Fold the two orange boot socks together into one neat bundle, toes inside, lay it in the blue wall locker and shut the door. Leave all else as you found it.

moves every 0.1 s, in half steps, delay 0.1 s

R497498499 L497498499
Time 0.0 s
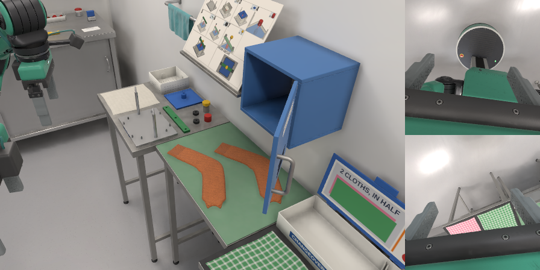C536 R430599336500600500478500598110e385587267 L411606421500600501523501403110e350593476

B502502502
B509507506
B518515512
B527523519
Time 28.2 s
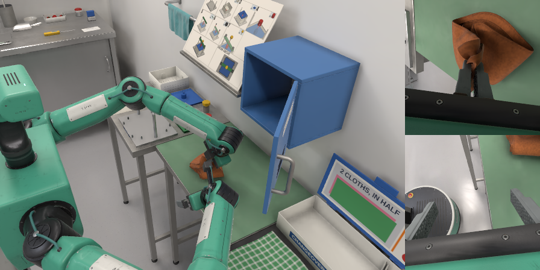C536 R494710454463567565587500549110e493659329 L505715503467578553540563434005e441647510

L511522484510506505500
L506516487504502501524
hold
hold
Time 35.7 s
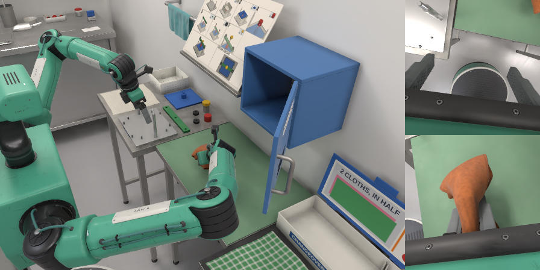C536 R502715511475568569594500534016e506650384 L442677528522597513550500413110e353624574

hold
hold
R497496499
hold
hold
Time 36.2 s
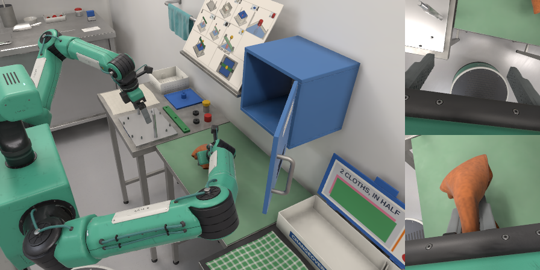C536 R502715511475568569594500534016e506649384 L442677528522597513550500413110e353624574

R499498498
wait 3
R501466477497516499500
R501436453496532499500
R500420443496538499500
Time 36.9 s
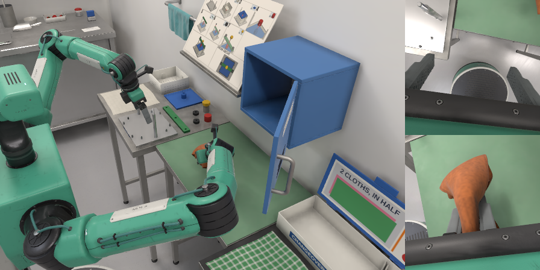C536 R503708506483569570597500523016e503639380 L442677529522597513550500413110e353624575

R500422443496538499500
R503424444494538500500e424378474
R503426446494536500500e416384481
R505424446494536500500e408394482
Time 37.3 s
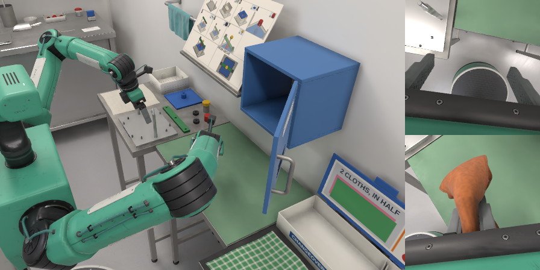C536 R503694496500571570600501499016e491619374 L442677528522597513550500413110e353624574

R505424444496538499500e412414476
R506430448497536499500e422434475
R512432452501536496500e431446474
R518436458504534494500e446464471
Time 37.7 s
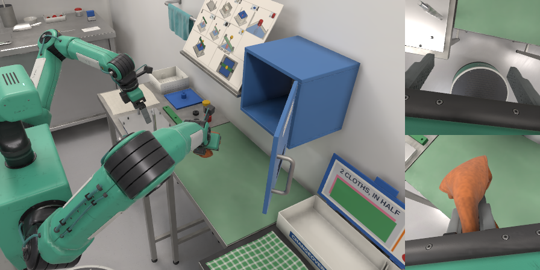C536 R505676483522572566595500469016e469597365 L442677528522597513550500413110e353624574

R520440466506532494500e463482470
R526446470510530491500e475492470
R529446472513530489500e479494473
R531446473513530489500e482494477
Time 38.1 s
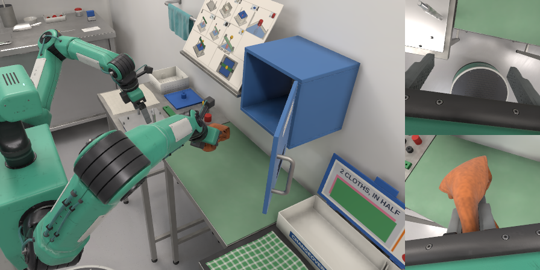C536 R511664476541565564586497448015e462594358 L442677528522597513550500413110e353625574

R531448473515530489500e487498479
R529450474515528487500e499506477
R529448474515528487500e515516474
R531446473515530489500e525526473
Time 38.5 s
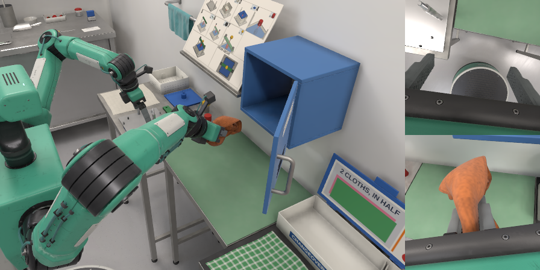C536 R517653471560554560572496431015e461596352 L442677528522597513550500413110e353624574

R531448473515530489500e530530477
R531448473515528487500e534532481
R529450474515526487500e535532486
R529460480513522487500e534530495
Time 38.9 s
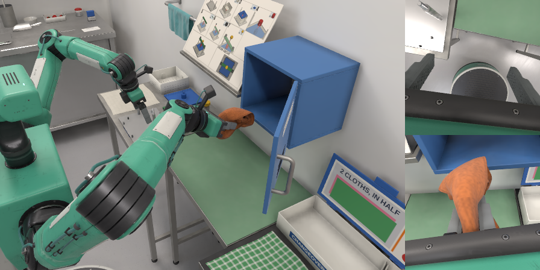C536 R524642465575542551556499417015e468602347 L442677528522597513550500413110e353624574

R528472489510518486500e533526504
R516484497507510489500e523516505
R504494499
hold
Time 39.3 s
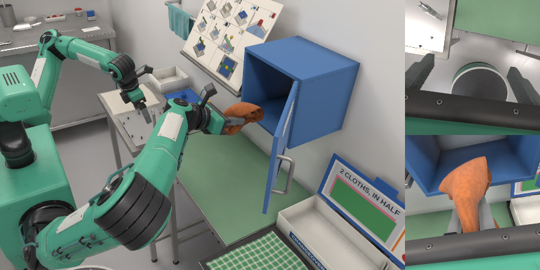C536 R529638464582534547549500413015e472606347 L442677528522597513550500413110e353625574

hold
hold
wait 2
R499500498
hold
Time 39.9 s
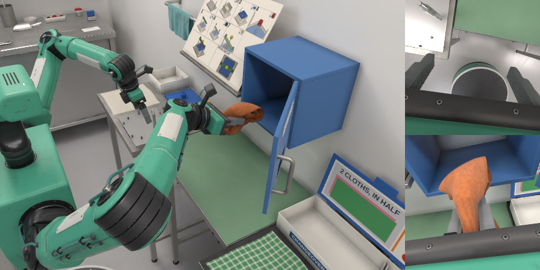C536 R529638464582534547550500413015e472606347 L442677528522597513550500413110e353624574

hold
hold
hold
R497498499
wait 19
R530500515e531520517
R562500530e559542531
R577504536e559544538
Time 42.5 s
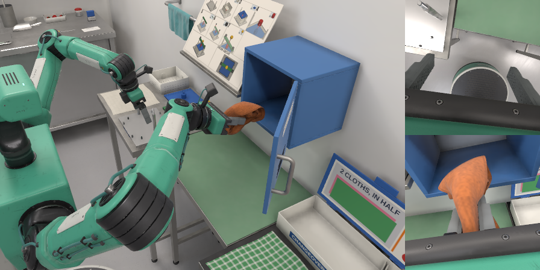C536 R531638465582534547550500413015e475608348 L441677528522597513550500413110e353624574

R576502534500500500500
R570498534
R566496533e524510547
R566500535e521508550
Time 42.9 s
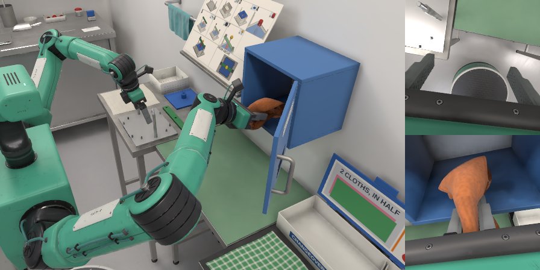C536 R548639473581535546549500413015e484614356 L442677528522597513550500413110e353624574

R564504534e521510550
R562506534e521514552
R559506531e519516551
R544510525e516516543
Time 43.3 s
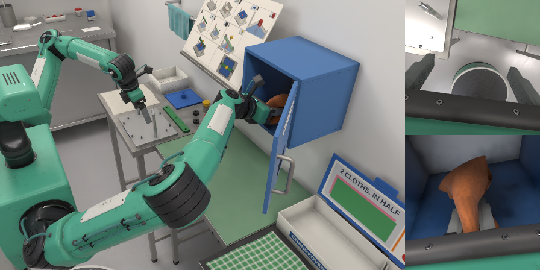C536 R564641482581535546550500413015e490617369 L442677528522597513550500413110e353625574

R532512519e515514533
R518512511e511510522
R509512503502500499540
R502506499500500500540
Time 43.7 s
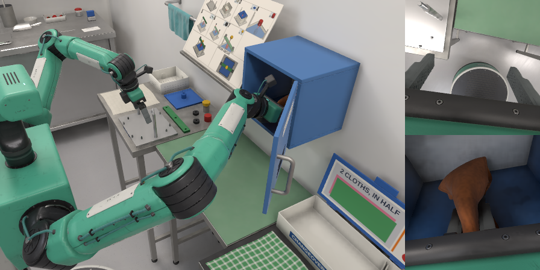C536 R571644486582534547550500413015e492619373 L442677528522597513550500413110e353624575

R499502498500500500540
R500498500500500500523
R497498499
R497498499
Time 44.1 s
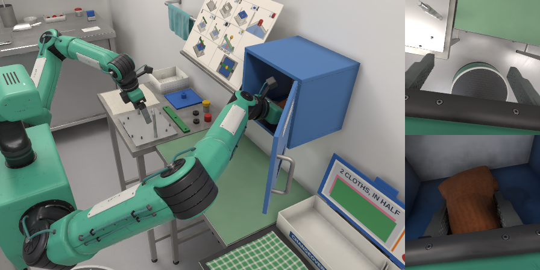C536 R572645486581535547550500413062e492620374 L442677528522597513550500413110e353624574

hold
hold
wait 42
R497498499500500500540
R497498499500500500540
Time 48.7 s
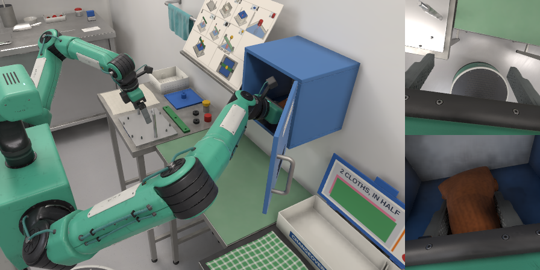C536 R572645486581535547550500413070e492620374 L442677528522597513550500413110e353624574

R497498499500500500540
hold
hold
hold
R494494496
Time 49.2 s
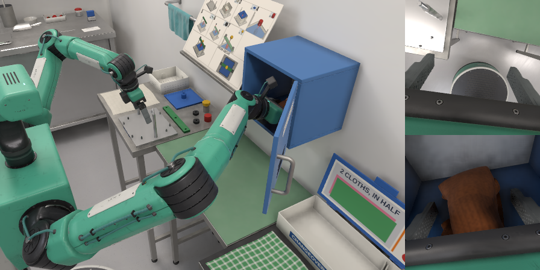C536 R572645486581535547550500413110e492620374 L442677528522597513550500413110e353624574

R478482484
R458470474
R450464470e481480466
R450470470e480482471
